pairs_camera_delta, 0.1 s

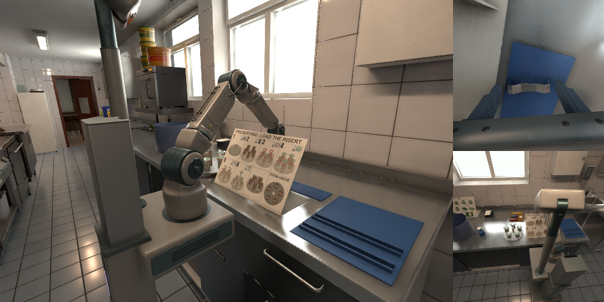R 242 115 1097, -3 98 18, 54 -13 83, 81. Base. Camera 429, -3 -97 -25

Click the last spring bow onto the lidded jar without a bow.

position x=+0 y=+8 z=+2 rotation rx=+0.1 ry=+0.0 rz=-0.1 grip=-40 | base forward=+0 left=+0 turn_left=+0.0
